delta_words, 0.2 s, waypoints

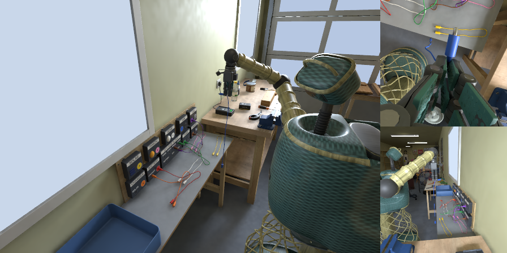R 232 462 1286, -3 100 1, 47 0 88, 5. Base. Camera 942, -1 48 88, 100 2 0

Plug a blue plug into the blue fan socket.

R away 1 tipaway 0 close 5 B500500500
